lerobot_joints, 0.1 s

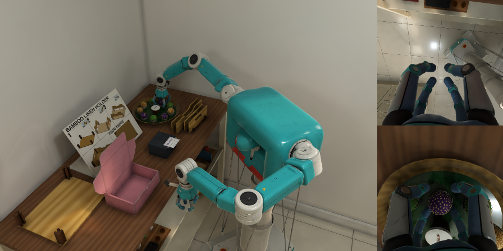R joints 37 103 -89 63 -54 46 53, 220 -823 25, 0 -19 -98, 6 98 -19, 55, tips 0 -34 123, 34 0 123, 0 34 123, -34 0 123. L joints 81 33 -72 91 -95 89 -16, 458 75 98, 0 0 -100, 0 -100 0, 26, tips 0 20 123, 19 0 123, 0 -19 123, -19 0 123. Torso joints 453. Base. Camera 861 974 1261, -34 -73 -60, -90 43 -2
{"right_j1.pos": 36.8, "right_j2.pos": 103.4, "right_j3.pos": -89.1, "right_j4.pos": 62.6, "right_j5.pos": -54.4, "right_j6.pos": 46.4, "right_j7.pos": 52.6, "right_grip.pos": 44, "right_thumb_x.pos": 0.0, "right_thumb_y.pos": -34.3, "right_thumb_z.pos": 123.2, "right_index_x.pos": 34.3, "right_index_y.pos": 0.0, "right_index_z.pos": 123.2, "right_middle_x.pos": 0.0, "right_middle_y.pos": 34.3, "right_middle_z.pos": 123.3, "right_ring_x.pos": -34.3, "right_ring_y.pos": 0.0, "right_ring_z.pos": 123.2, "left_j1.pos": 81.2, "left_j2.pos": 32.8, "left_j3.pos": -71.9, "left_j4.pos": 91.3, "left_j5.pos": -94.6, "left_j6.pos": 89.0, "left_j7.pos": -16.0, "left_grip.pos": 20, "left_thumb_x.pos": 0.0, "left_thumb_y.pos": 19.6, "left_thumb_z.pos": 123.1, "left_index_x.pos": 19.3, "left_index_y.pos": 0.0, "left_index_z.pos": 123.3, "left_middle_x.pos": 0.0, "left_middle_y.pos": -19.3, "left_middle_z.pos": 123.3, "left_ring_x.pos": -19.4, "left_ring_y.pos": 0.0, "left_ring_z.pos": 123.3, "t1.pos": 452.5, "forward.pos": 0.0, "left.pos": 0.0, "turn_left.pos": 0.0}

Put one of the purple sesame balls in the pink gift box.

{"right_j1.pos": 36.8, "right_j2.pos": 103.4, "right_j3.pos": -89.1, "right_j4.pos": 62.7, "right_j5.pos": -54.4, "right_j6.pos": 46.4, "right_j7.pos": 52.7, "right_grip.pos": 34, "right_thumb_x.pos": 0.0, "right_thumb_y.pos": -25.3, "right_thumb_z.pos": 123.2, "right_index_x.pos": 25.3, "right_index_y.pos": 0.0, "right_index_z.pos": 123.2, "right_middle_x.pos": 0.0, "right_middle_y.pos": 25.3, "right_middle_z.pos": 123.3, "right_ring_x.pos": -25.3, "right_ring_y.pos": 0.0, "right_ring_z.pos": 123.3, "left_j1.pos": 81.2, "left_j2.pos": 32.8, "left_j3.pos": -71.9, "left_j4.pos": 91.3, "left_j5.pos": -94.6, "left_j6.pos": 89.0, "left_j7.pos": -16.0, "left_grip.pos": 21, "left_thumb_x.pos": 0.0, "left_thumb_y.pos": 19.8, "left_thumb_z.pos": 123.7, "left_index_x.pos": 20.1, "left_index_y.pos": 0.0, "left_index_z.pos": 123.4, "left_middle_x.pos": 0.0, "left_middle_y.pos": -20.1, "left_middle_z.pos": 123.4, "left_ring_x.pos": -20.1, "left_ring_y.pos": 0.0, "left_ring_z.pos": 123.4, "t1.pos": 452.5, "forward.pos": 0.0, "left.pos": 0.0, "turn_left.pos": 0.0}
